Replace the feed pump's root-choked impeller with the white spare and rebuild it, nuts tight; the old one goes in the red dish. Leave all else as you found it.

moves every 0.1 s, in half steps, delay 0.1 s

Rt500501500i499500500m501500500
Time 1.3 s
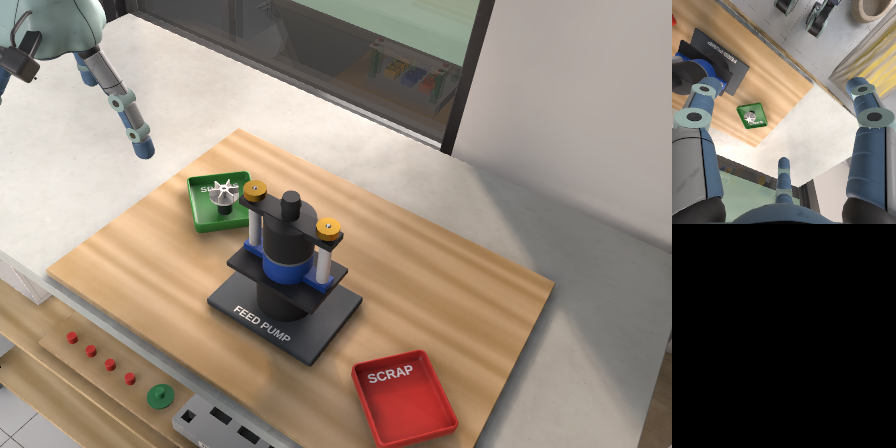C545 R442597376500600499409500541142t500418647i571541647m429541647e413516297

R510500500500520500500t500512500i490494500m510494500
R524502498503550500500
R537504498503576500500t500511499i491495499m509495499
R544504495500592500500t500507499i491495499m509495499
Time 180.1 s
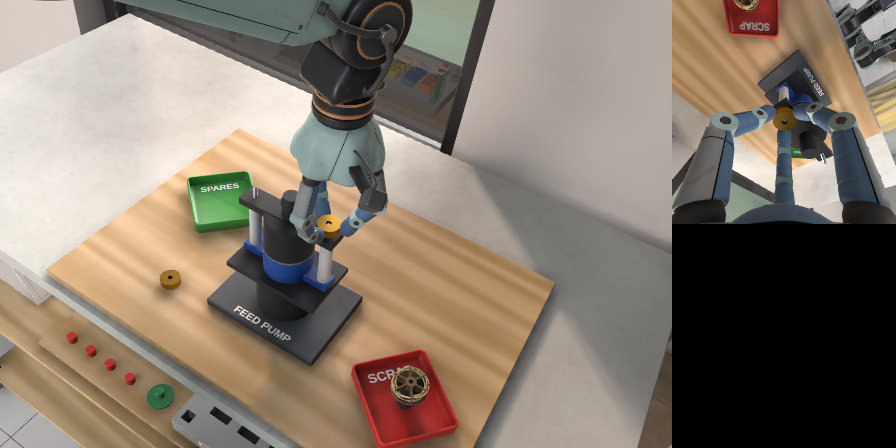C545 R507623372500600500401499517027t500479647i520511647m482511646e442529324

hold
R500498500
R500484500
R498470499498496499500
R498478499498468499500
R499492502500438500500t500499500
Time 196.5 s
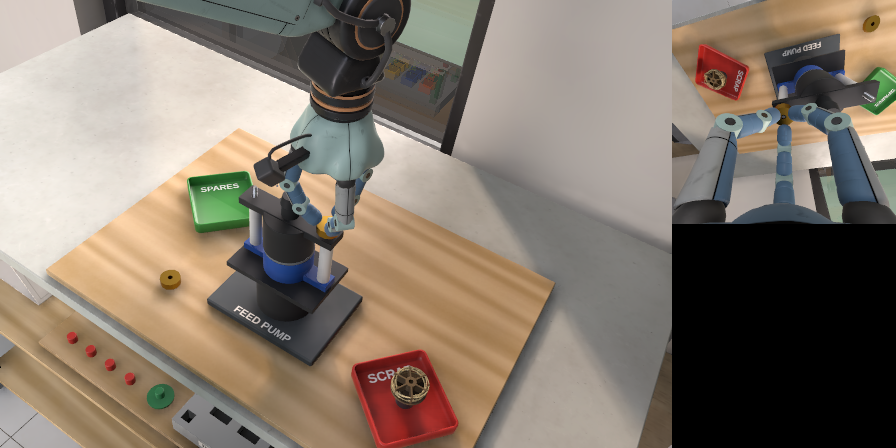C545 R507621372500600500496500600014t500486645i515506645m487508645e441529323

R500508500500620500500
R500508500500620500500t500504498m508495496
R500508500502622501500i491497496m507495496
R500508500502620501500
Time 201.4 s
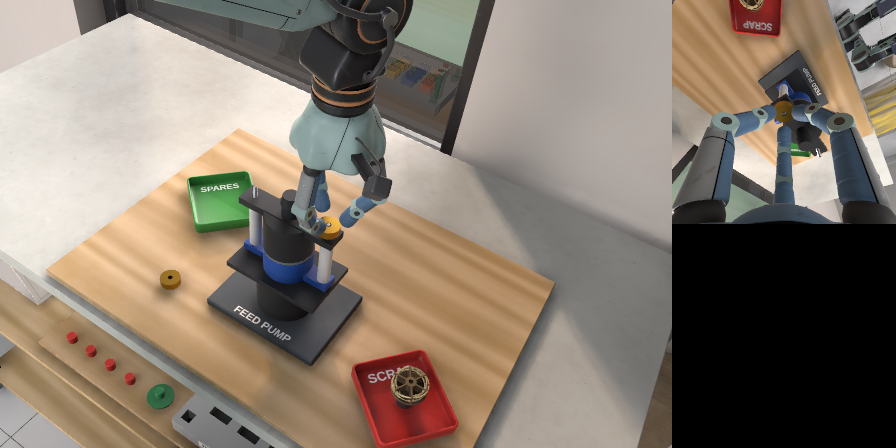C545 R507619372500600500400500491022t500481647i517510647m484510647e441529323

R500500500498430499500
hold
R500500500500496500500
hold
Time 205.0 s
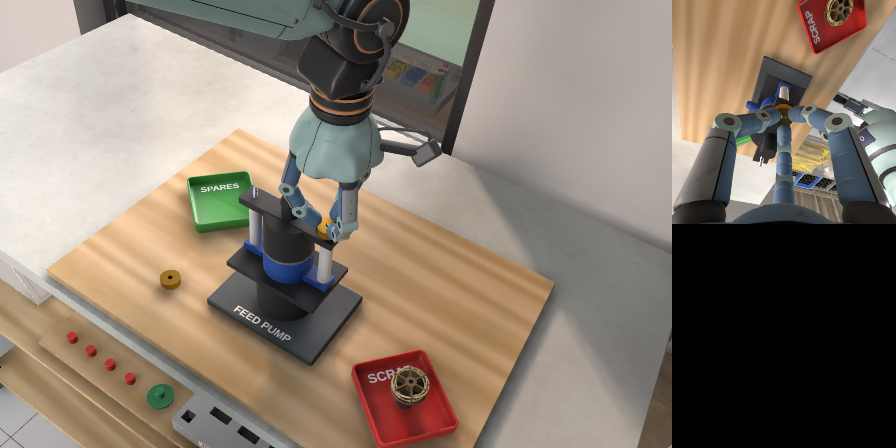C545 R507621372500600500434500425014t500486644i514507645m487508645e441529323

hold
R500496503t500503499i492497497m508495497
R500488503500492500500t500500501i496499499m503498499
R500488503500452500500t500496502i501502501m498500501
R500492500500408500500t500493502i503502501m496501501
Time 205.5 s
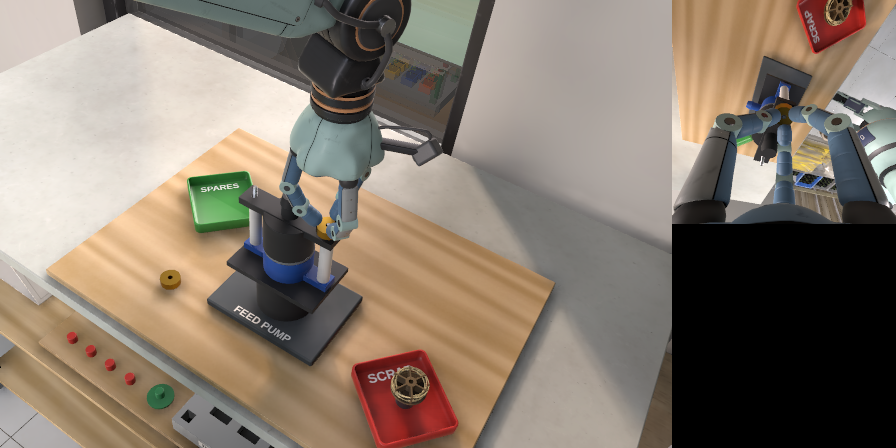C545 R507620372500600500440500420010t500487645i511506645m489507645e441529323

R500498500500388500500
R500500500500384500500m497502501
R500500500500382500500
R500500500500382500500
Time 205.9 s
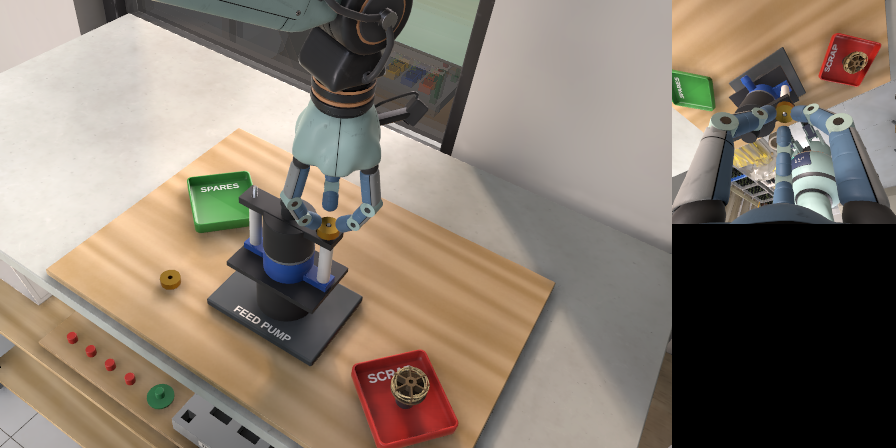C545 R507619372500600500519500402021t500481646i516509646m484509646e441529323

R500500500498384499500
R500500500498384499500
R500500500500384500500
R500500500500384500500
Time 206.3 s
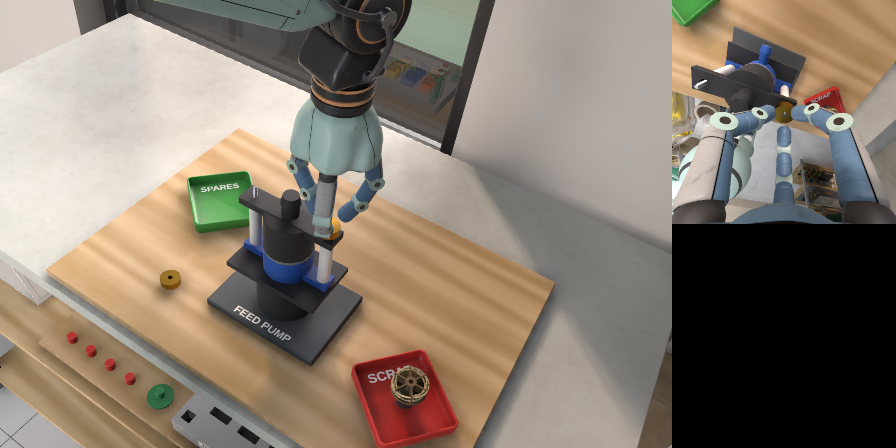C545 R507619372500600500588500453021t500481646i516509646m484509646e441529323

R500500500500384500500
R500500500500392500500
R500500500500432500500
hold
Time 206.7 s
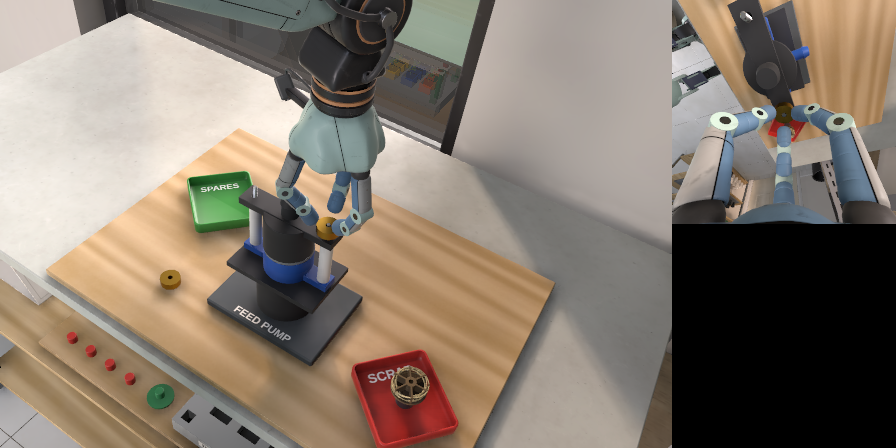C545 R507619372500600500594500534021t500481646i516509646m484509646e441529323

hold
R500500500500500500500
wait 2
R501512498
R501520498500508500500t500503499i496498498m504498498
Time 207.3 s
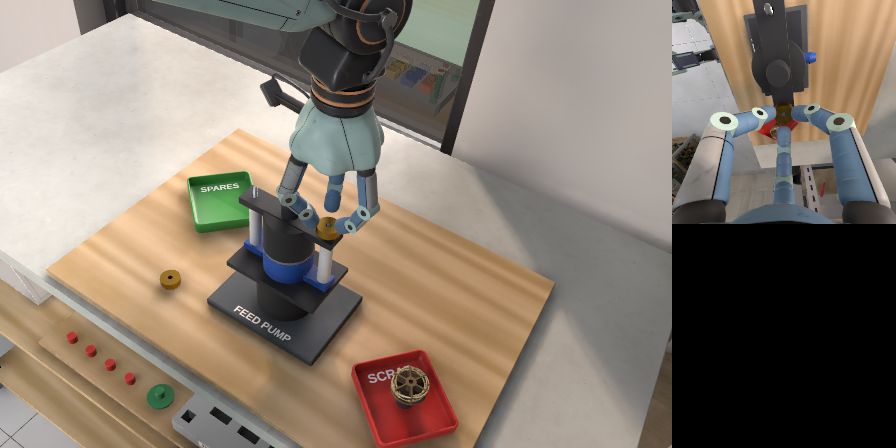C545 R507620372500600500594500535021t500481646i516509646m484509646e441529323

R500514500500550500500t500502500i499499500m501499500
R500506500500594500500t500502499i497498499m503498499
R500504500500612500500t500504499i494497498m506496498
R500504500502618501500t500504498
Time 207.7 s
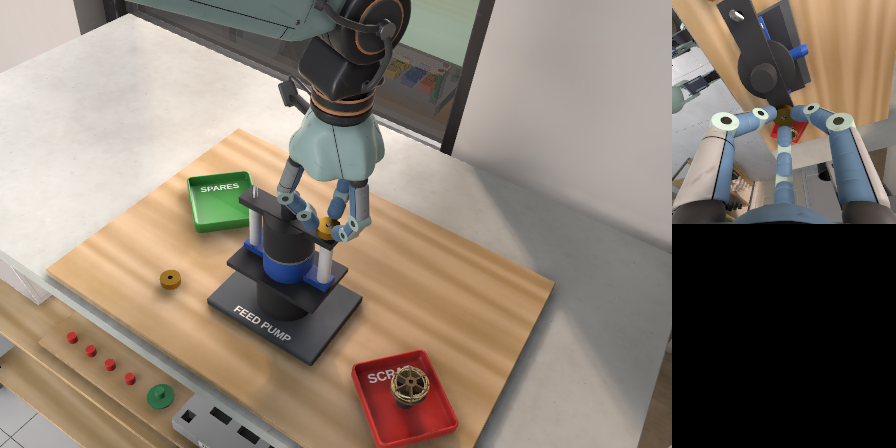C545 R507622372500600500598500478019t500482646i515508646m485509646e441529323

R499504502502618501500i494498498
R499506502500618503500
R499506502499618502500
R500506500500618500500t500502499i494498497m506495497
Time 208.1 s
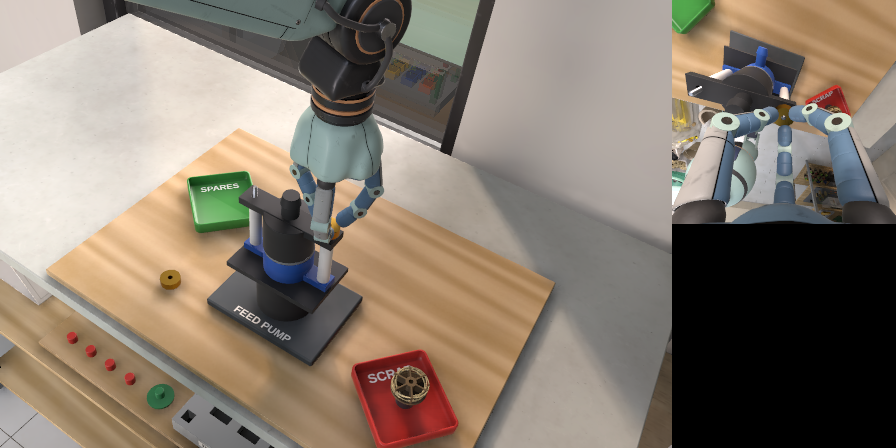C545 R507621372500600500554500416016t500484645i514507645m486509646e442529323

R499506502502616501500t500503499i493497497m507495496
R499506502502618501500t500504499i492497497m508494496
R499506502500620500500t500504499i491496496m508494496
R499506502500610500500
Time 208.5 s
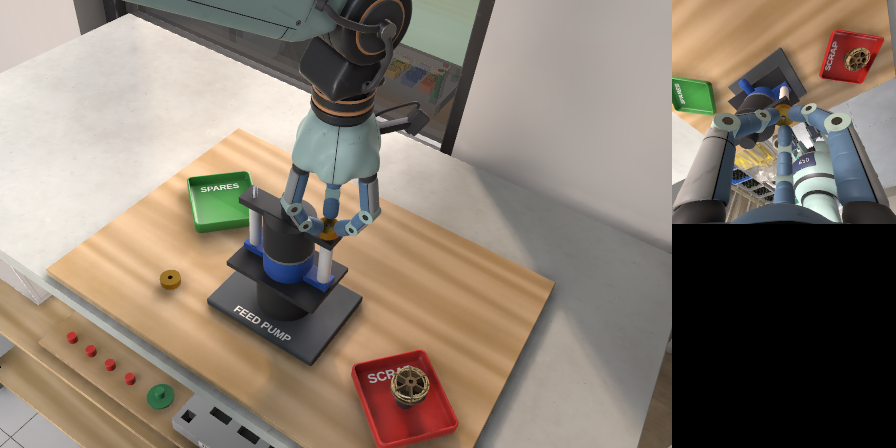C545 R507621372500600500470500405014t500486644i514506645m487509645e441529323

R499506502502568501500
hold
R502506501499504502500
hold
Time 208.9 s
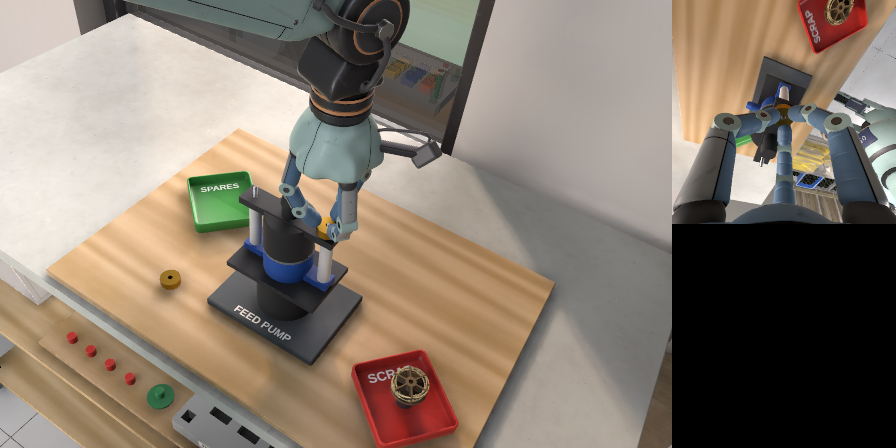C545 R507621372500600501434501425014t500486644i514506645m487509645e441529323

hold
R499486502
R496462502500498500500t500500499i495499497m504496497
R485438504500484500500t500493501i503503500m496501500
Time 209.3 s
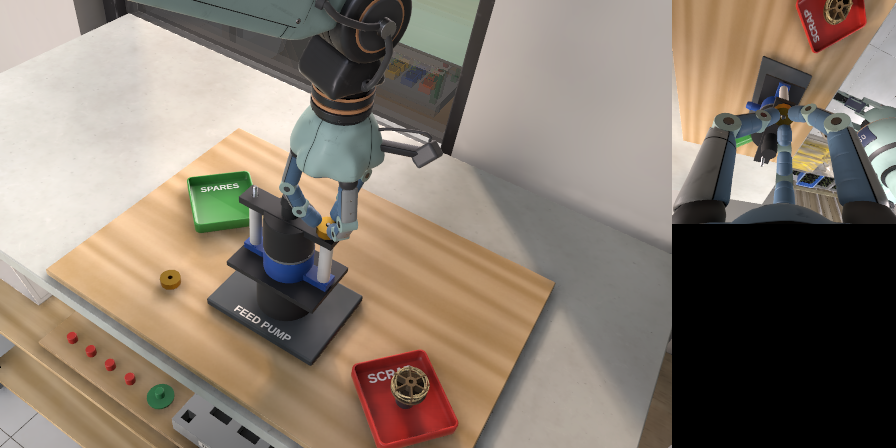C545 R507619372500600500434500425007t500488644i510505644m490506644e440528323

R468436506500466500500t500487503i513508504m487508504
R449460512500440500500t500488503i513508504m487508504
R434490515500418500500m492505502
R424518518500400500500
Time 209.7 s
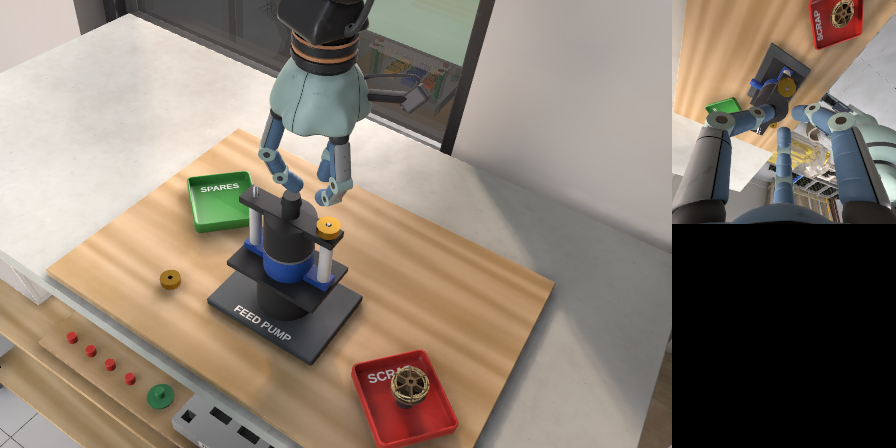C545 R498609374500600500464500407031t500476646i520511646m480512646e433524319

R423536520500390500500
R421544518500386500500
R421546518500388500500
R423548520500388500500
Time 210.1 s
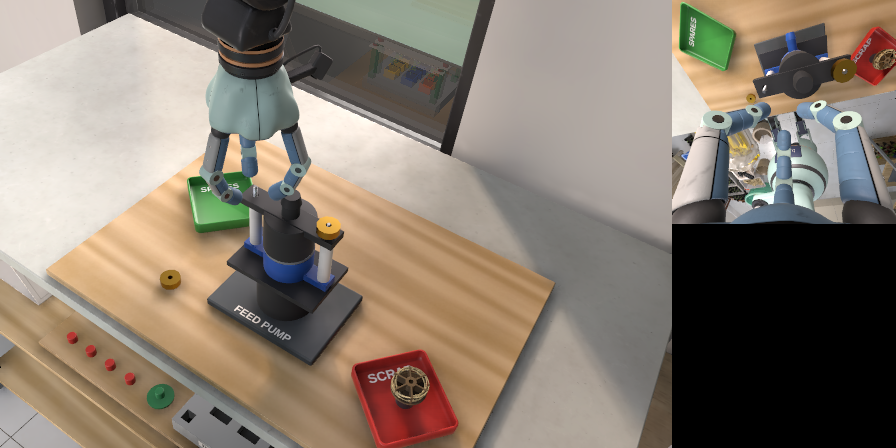C545 R481617378500600500544500410035t500474647i522513647m478513647e426522317

R426548519500388500500
R430556517500386500500
R435564516500386500500
R448574513499388502500
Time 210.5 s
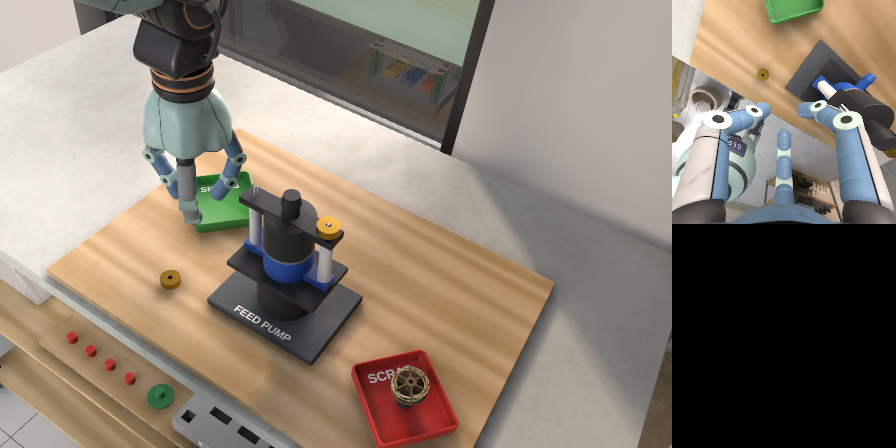C545 R463630382500600500599500486036t500474647i522513647m478513647e424522319

R460582510500390500500
R472588507500396500500
R484586505500408500500
R493568502500444500500
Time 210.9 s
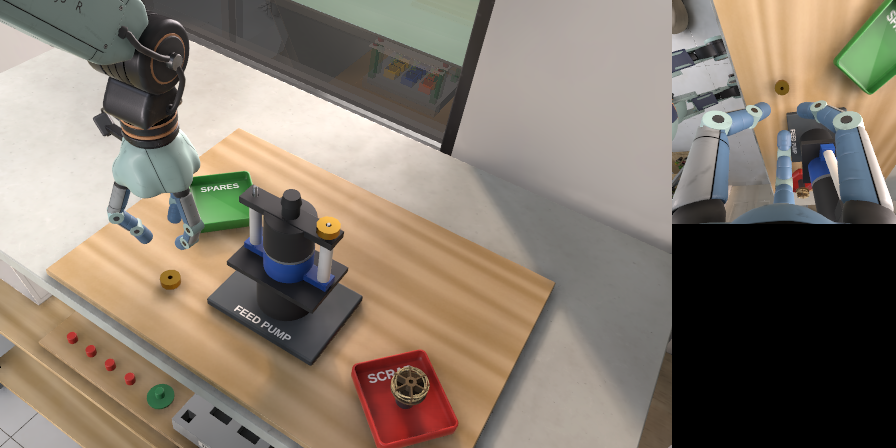C545 R457649384500600499580500560036t500474647i522513647m478513647e427527328

R498546499
R500524500
R500508500
hold
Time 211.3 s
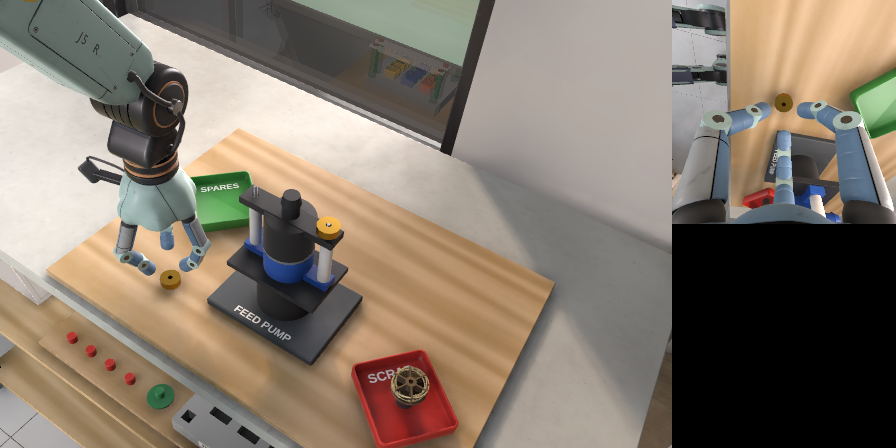C545 R456656384500600500575500566036t500474647i522513647m478513647e429529332

hold
R500512500
R500526500
R500538500
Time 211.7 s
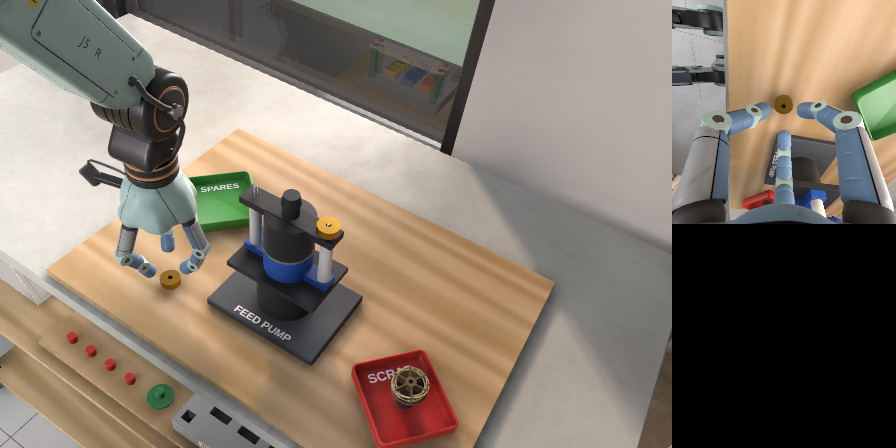C545 R456658384500600500575500566036t500474647i522513647m478513647e430530333

R501544498
R501536498
R500520500
R500508500
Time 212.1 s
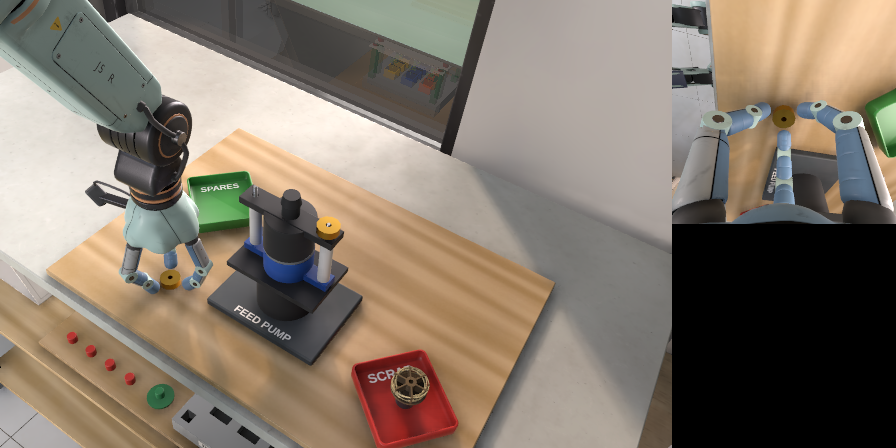C545 R456666384500600499575500566036t500474647i522513647m478513647e432533337

hold
R500500500
hold
Rt500505500i496497500m505497500
hold
Rt500505500i495497500
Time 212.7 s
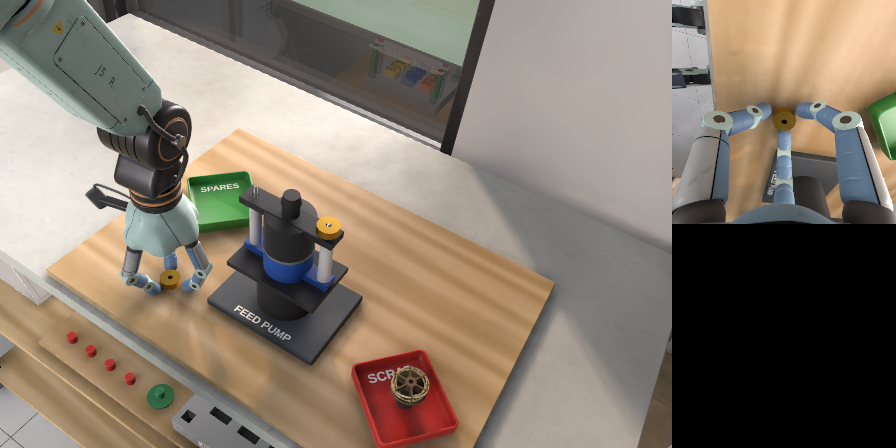C545 R456666384500600500575500566028t500478647i519511647m482511647e432533338

Rt500505500i495498500m505497500
Rt500505500i498499500
Rt500503499i496498498m504497498
Rt500506496i491495495m508495495
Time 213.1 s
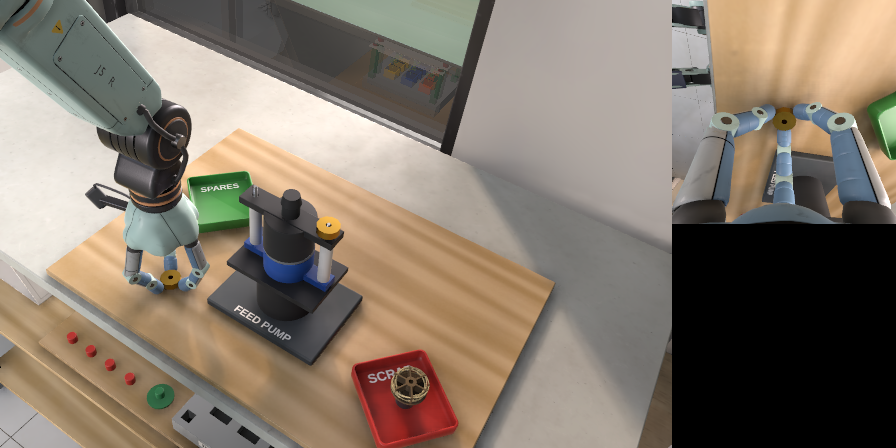C545 R456666384500600500575500566024t500480647i518510647m483510647e432533337

hold
R500498500500496500500t500506497i492495496m507496496
R500488500500482500500i493496497
R500472500500464500500
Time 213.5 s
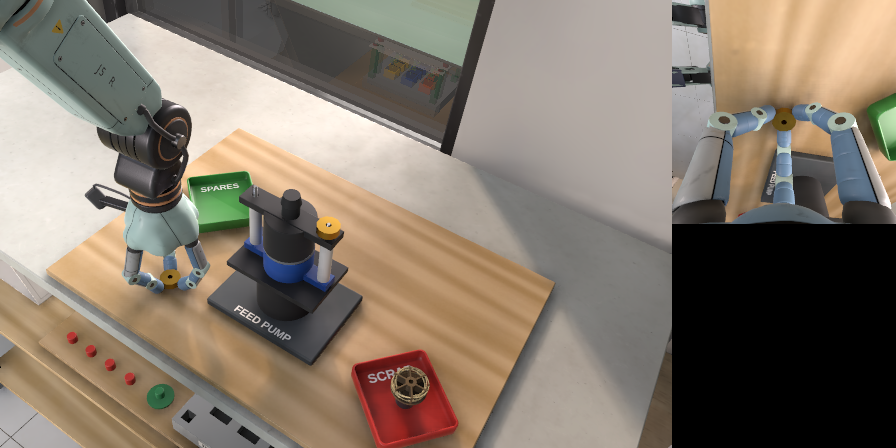C545 R456665384500600500571500570023t500480646i517510646m484509646e432533337

R500450500500438500500
R500430500500414500500
R500420500500402500500t500507497i491495496m508495496
R500420500498398499500t500508497i490494495m509495496
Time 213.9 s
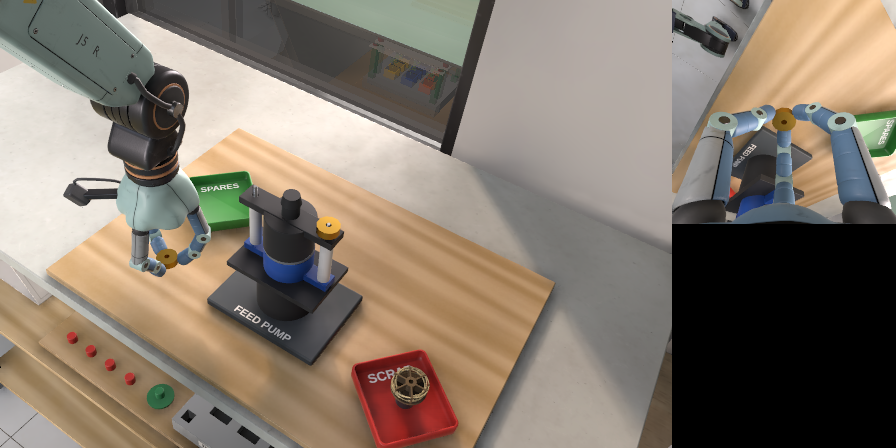C545 R456649384500600500510500599023t500480646i517509646m484509646e428527329

R501420498498396499500i489494495m510494495
R506420499498396499500
R514422501498398499500
R524424501498396499500
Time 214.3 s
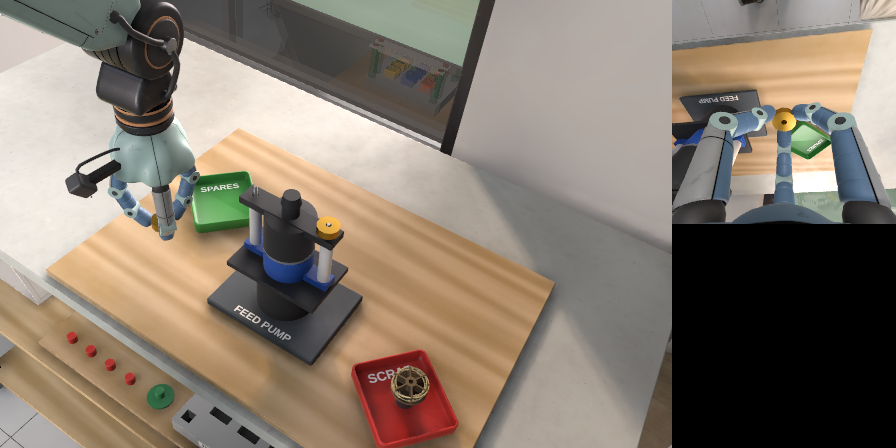C545 R458633384500600500444500583023t500480646i517509646m484509646e424522320

R538432503500396500500
R549442504500396500500
R562456504498398499500
R569466504498398499500
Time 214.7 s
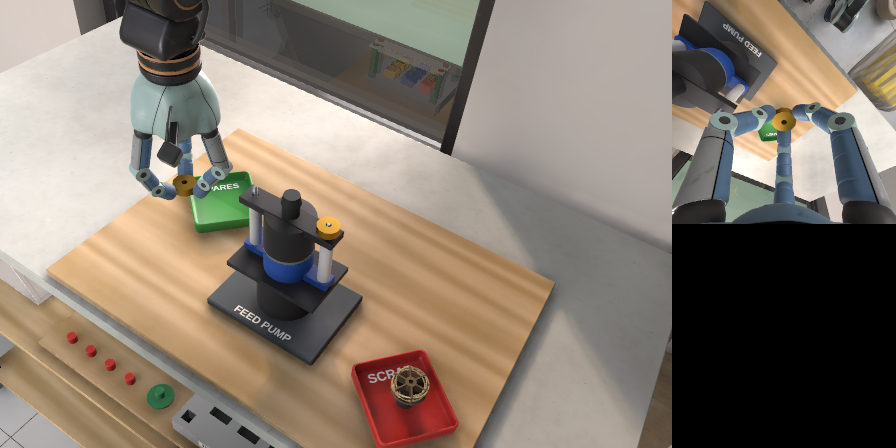C545 R468620385500600500402500520023t500480646i517509646m484509646e425522318

R574474505498398499500
R572482504500404497500
R555494504501426498500
R533506502500450500500
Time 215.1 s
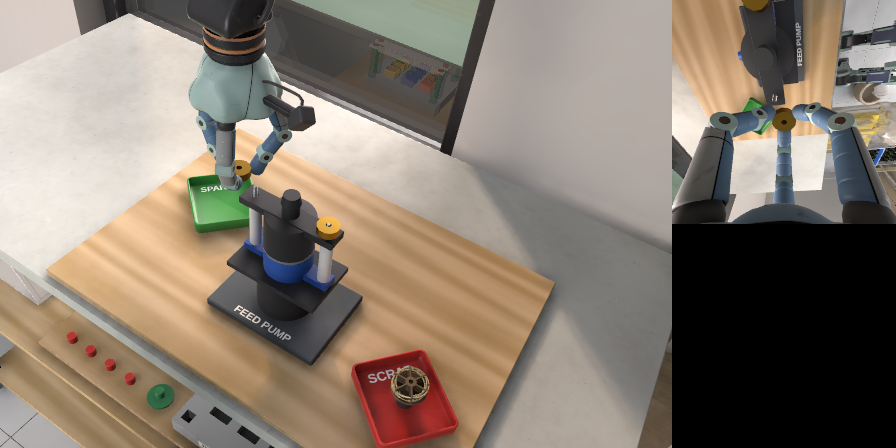C545 R483616386499600500412500453023t500480646i517509646m484509646e431525322

R513506502500476497500
hold
hold
R500500500500500500500
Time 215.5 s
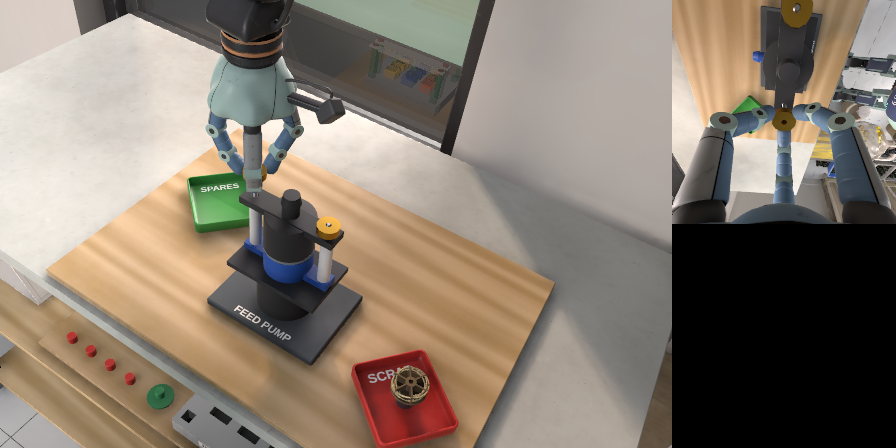C545 R485617386500600500417500444023t500480646i517509646m484509646e431525323

hold
R500502500
R501508498
R503514500
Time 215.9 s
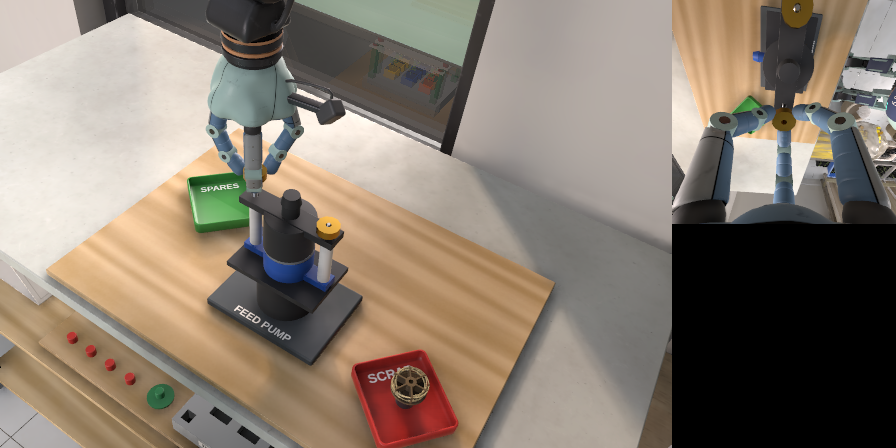C545 R485618386500600500417500444023t500480646i517509646m484509646e432526323

R502518501
R500520500
R500518500
R500516500t500506498i491495496m507495497
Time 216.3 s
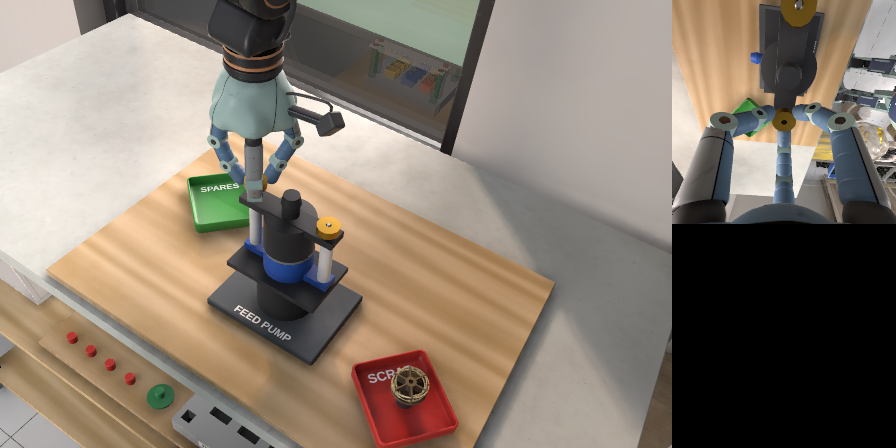C545 R485622386500600500417500444023t500480646i517509646m484509646e433526325

R500510500t500505498i492496497m506496498
hold
Rm507495497
Ri493496497
Rt500504498i495497497m505496497
Rt500501499i498499499m502499499
Rt500499500i501501500m499501500
Rt500498500i502501500m498501500
R502498501
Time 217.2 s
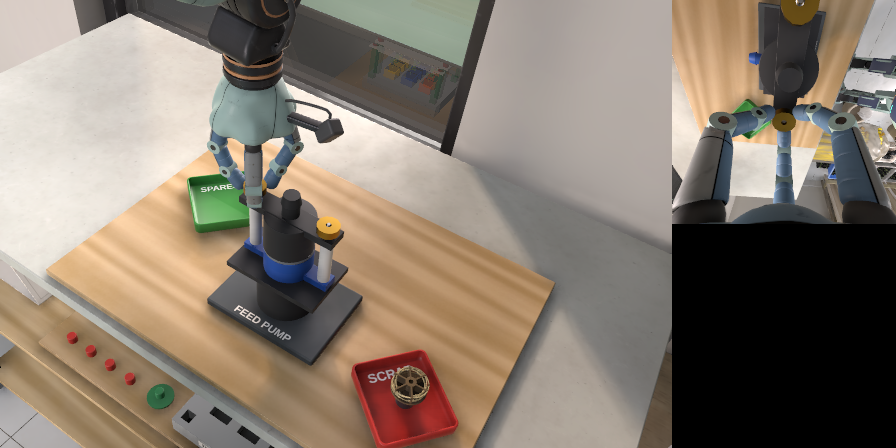C545 R485623386500600500417500444026t500479646i518511646m482511647e433527325

R500484500
R500470500
R500476500500496500500m499501500
R500492500500492500500
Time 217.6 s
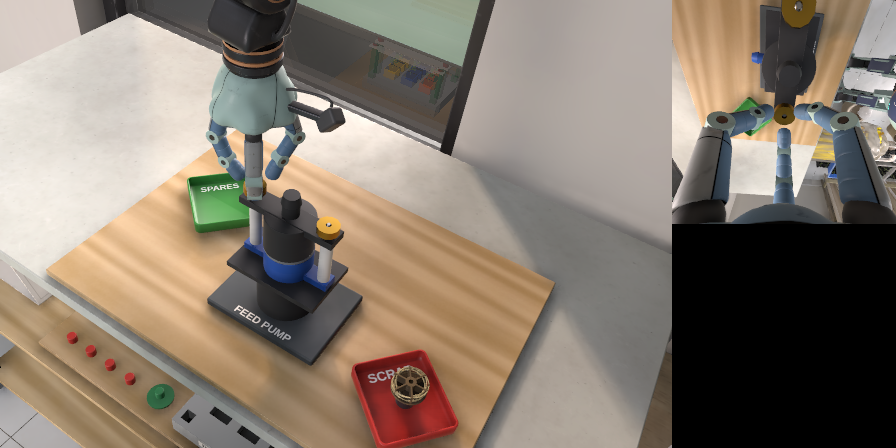C545 R485619386500600500418500443028t500478646i519511646m481511646e432526324

Rt500499500
hold
hold
R500502500t500504500i496498500m504497500
R500504500
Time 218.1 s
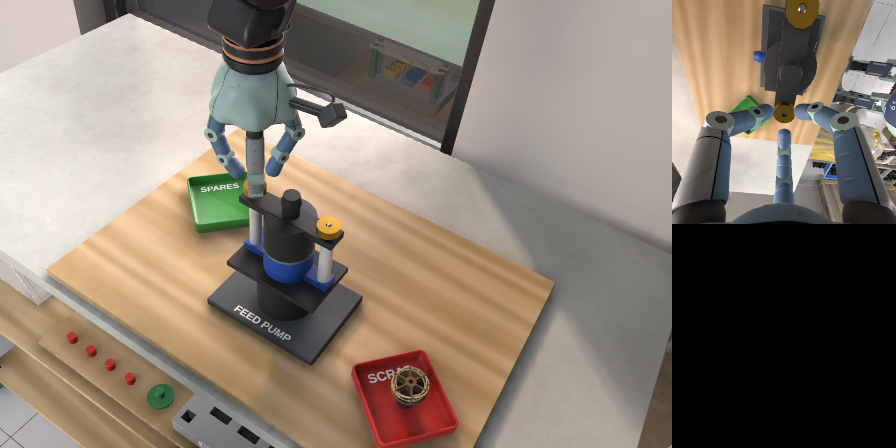C545 R485619386500600500419500441026t500479646i518510646m482511647e432526324

R500504500m504497500
R500506500t500501500i499499500m502499499
R500510500t500504499i495497498m506497498
R500512500500508500500t500501500i499499500m502499500
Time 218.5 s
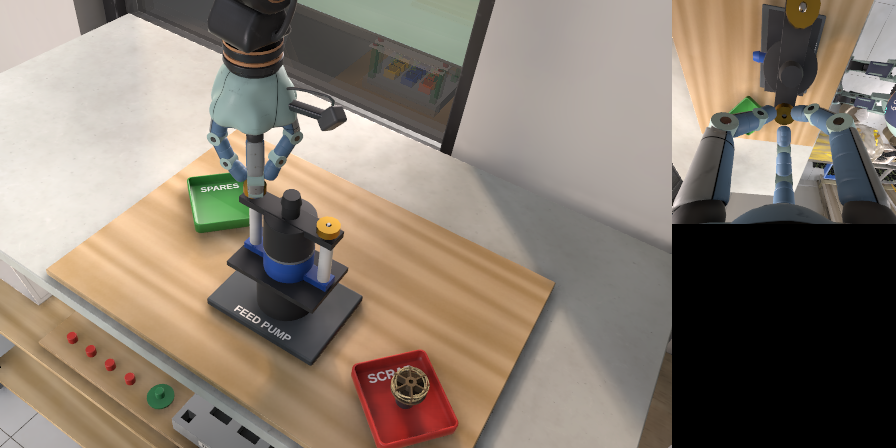C545 R485620386500600500419500441018t500483646i515508646m485508646e432526324

R500508500500550500500t500503499i495497498m505497498
R500508500500594503500t500504498i493497497m507496497
R502508501500614503500
R502508501500620500500i492498497m507495497
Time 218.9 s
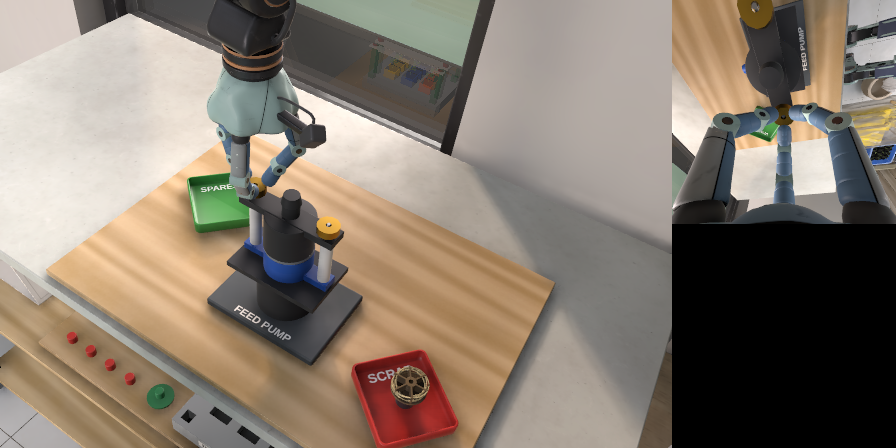C545 R485620386500600500400500495015t500485644i515506645m487508645e432526324

R502508501500620500500t500503499i491497497m507495497
R502508501502620501500t500503499i491497496m508494496
R503508500500620503500t500504499i490497496m509494496
R503508500499620502500
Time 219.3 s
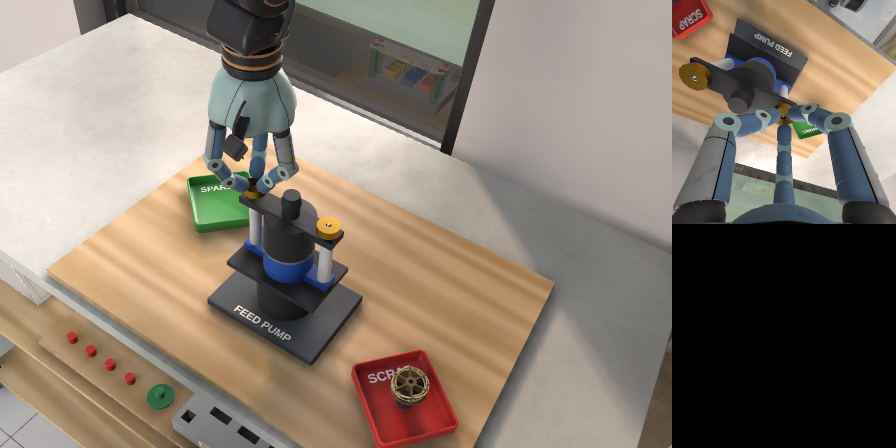C545 R485620386500600501434500575014t500486644i514506645m487508645e432526324

R500508500499620502500
R500508500500622500500
R501508498502620501500
R501508498500620503500
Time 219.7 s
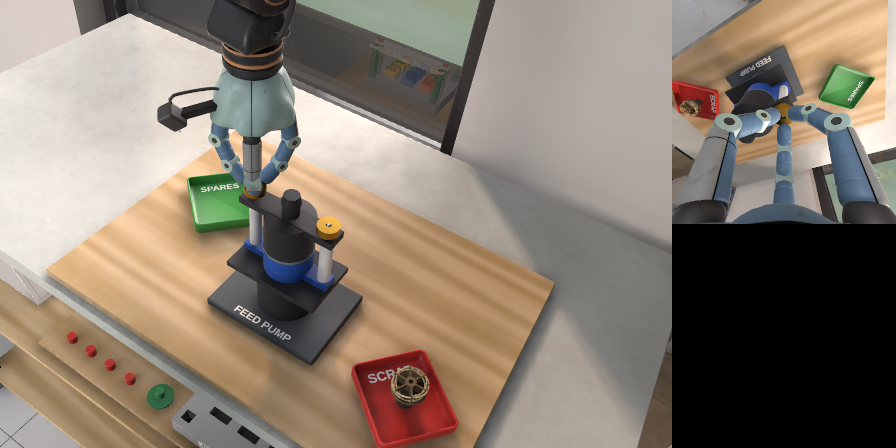C545 R485620386501600501528499596013t500486645i514506645m487508646e432526324

R500508500500620503500
R500508500499620502500
R500508500499620502500
R500508500502620501500
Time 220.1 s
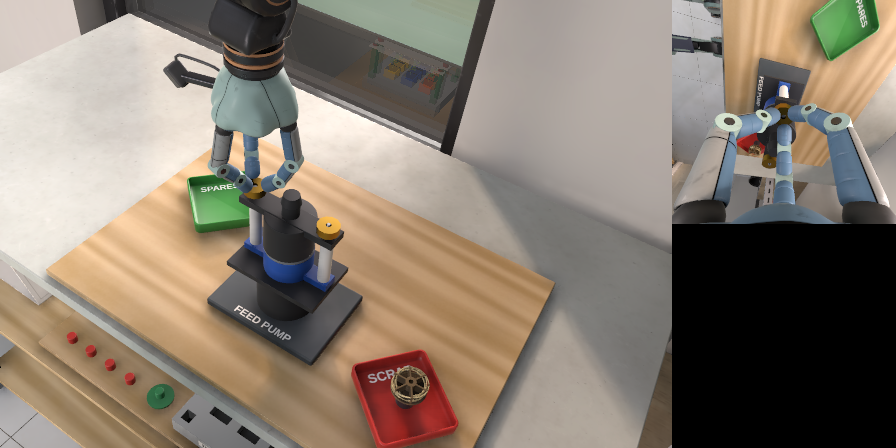C545 R485620386500600500593500537013t500486645i514506645m487508645e433526325

R498508499502618501500
R497508500502620501500
R499508502500622503500
R499508502500620503500
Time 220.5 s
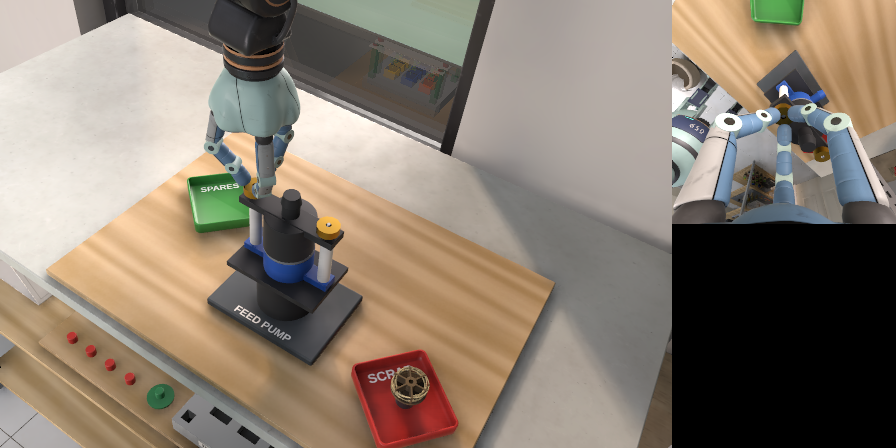C545 R485620386500600500592500460013t500486645i514506645m487508645e433526324

R499508502500618500500
R499508502500618500500t500503498i491497496m508495496
R499508502502620501500
R500508503502622501500i492497496
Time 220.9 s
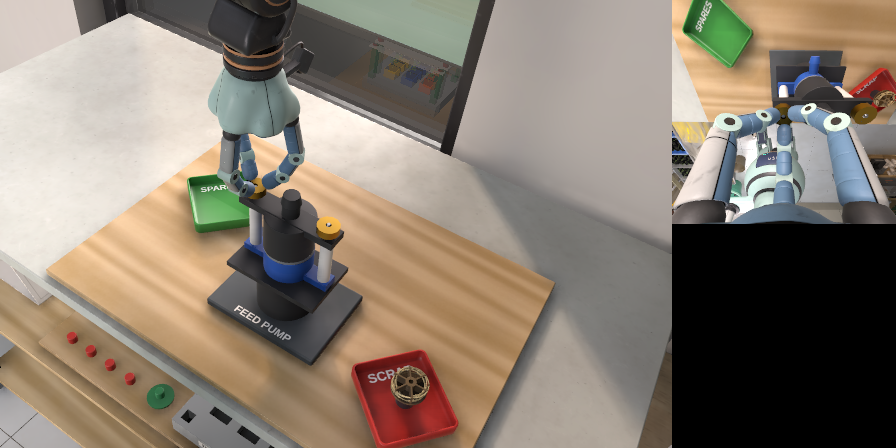C545 R485620386500600500526500404013t500486645i514506645m487508645e432526324

R500508503502620501500i491497496
R500508503502610501500m509495496
R500508503500570500500t500504498
R500508503500526500500
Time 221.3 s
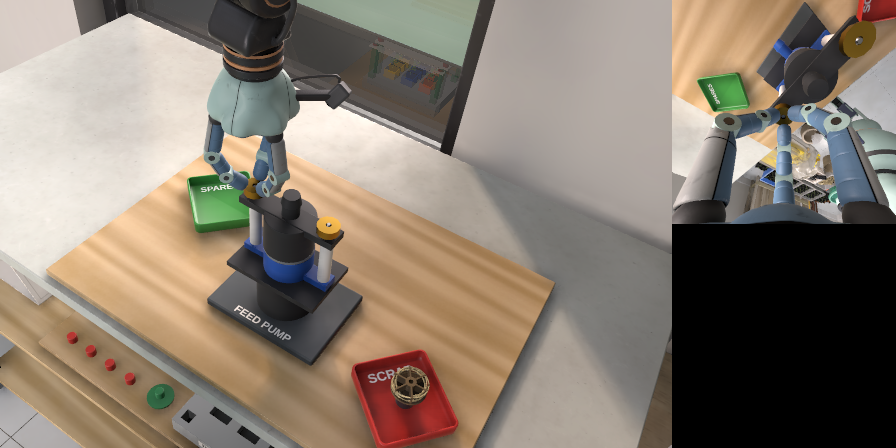C545 R485620386500600500455500411013t500486645i514506645m487508645e432526324

hold
hold
R500498503t500503499i492497496m508495496
R500490503500492500500t500499500i496500498m503498498
R502488501500450500500t500496501i501503500m498501500
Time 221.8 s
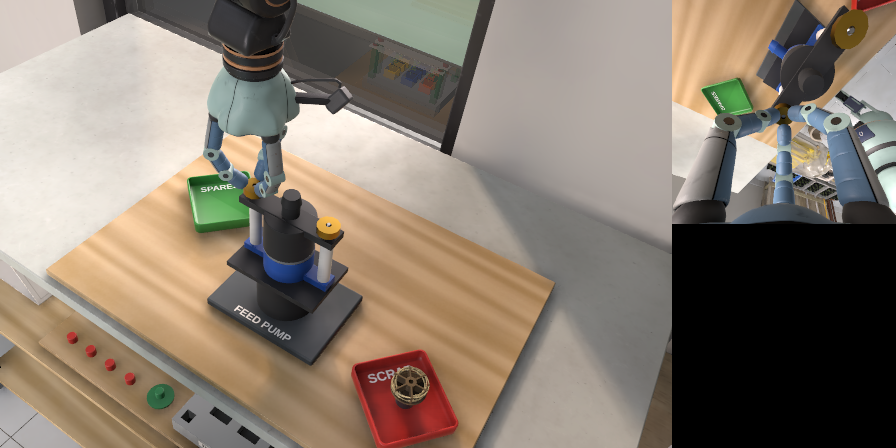C545 R485620386500600500454499411013t500486645i514506646m487508646e432526324

R502492501501406498500t500494502i503503501m496502501
R500500500501386498500
R500500500500382500500
R500500500498382499500
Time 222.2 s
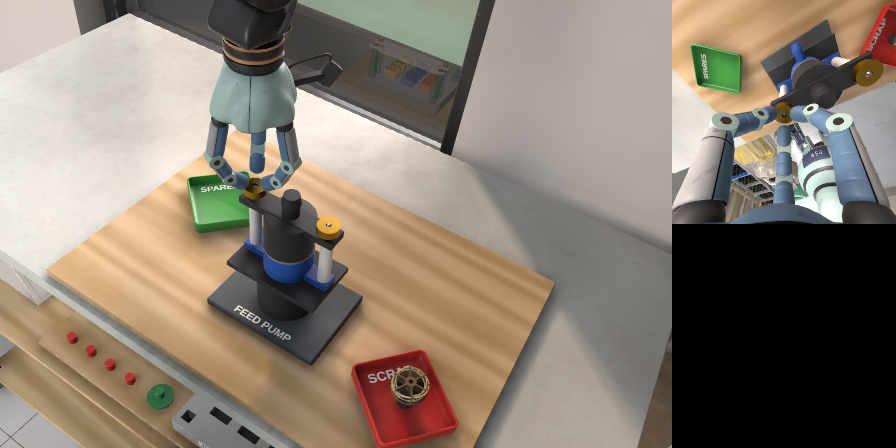C545 R485619386500600500521500402021t500481646i516509646m484509646e432526324

R500500500498382499500
R500500500500382500500
R500500500500380500500
R500500500500382500500
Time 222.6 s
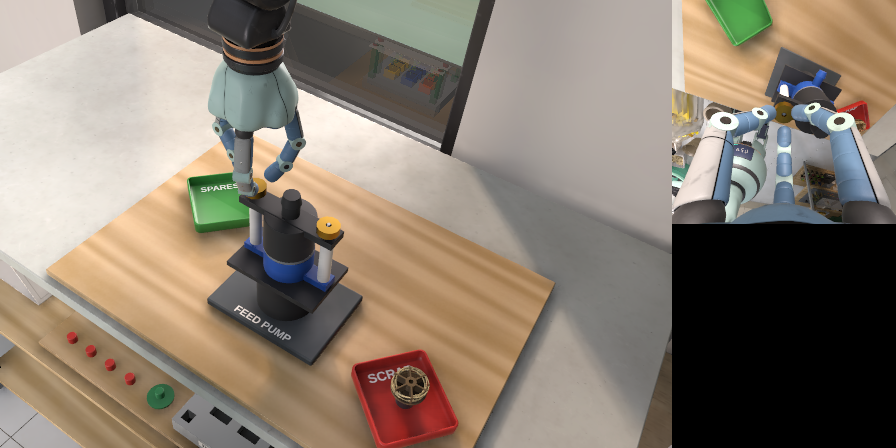C545 R485619386500600500594500466022t500481646i517509646m484510647e432526324

R500500500500382500500
R500500500498382499500
R500500500498382499500
R500500500500382500500
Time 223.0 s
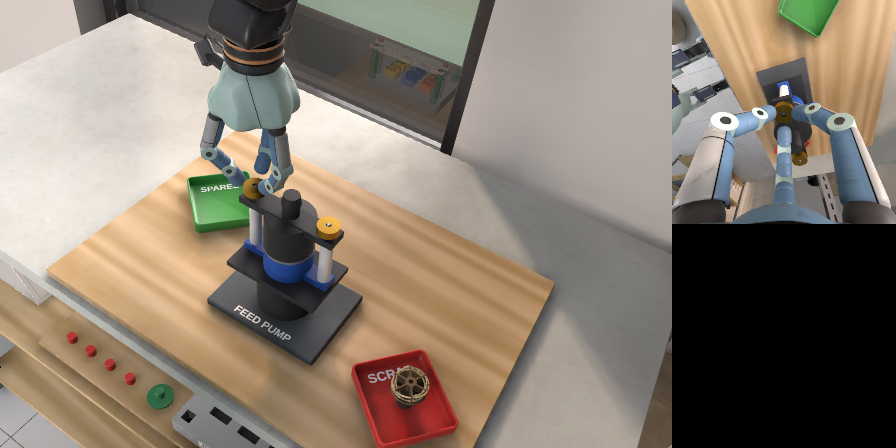C545 R485619386500600500585500552022t500481646i517509646m484510647e432526324

R500500500500382500500
R500500500500382500500
R500500500498382499500
R500500500498382499500
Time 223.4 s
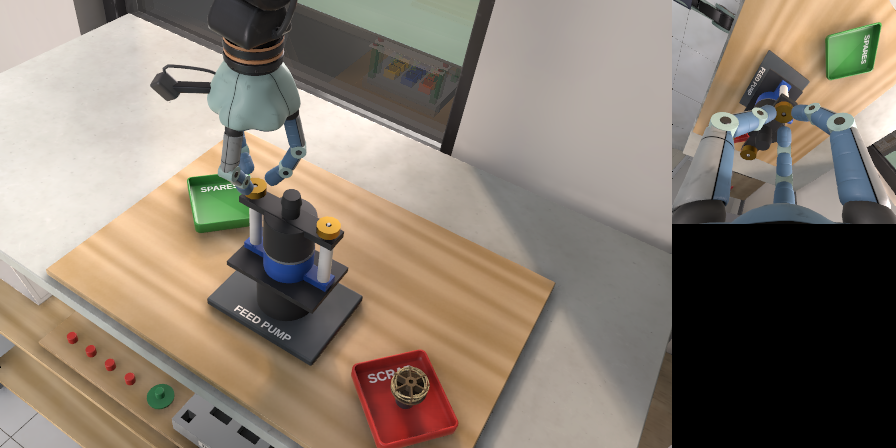C545 R485619386500600500524500597022t500481646i517509646m484510647e432526324

R500500500500380500500
R500500500500380500500
R500500500501382498500
R500500500501382498500
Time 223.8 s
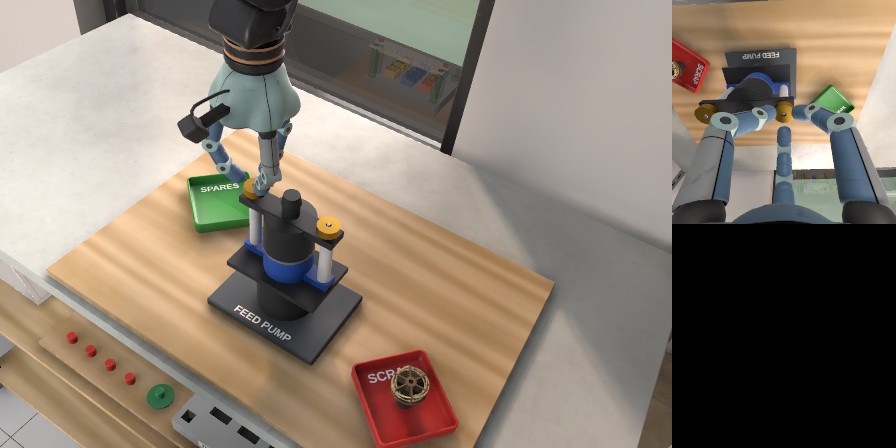C545 R485619386500600500438500579022t500481646i517509646m484510647e432526324

R500500500498382499500
R500500500498382499500
R500500500498382499500
R500500500500382500500
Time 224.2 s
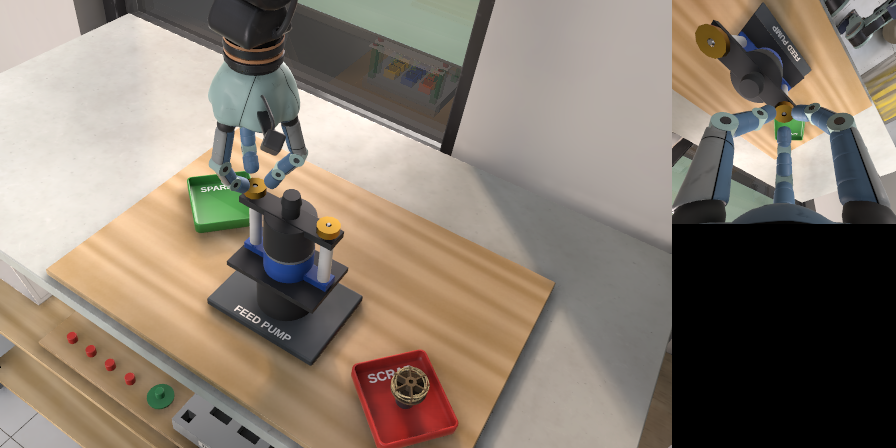C545 R485619386500600500400500490022t500481646i517509646m484510647e432526324

R500500500500390500500
R500500500501432498500
R500500500501476498500
R500500500500496500500
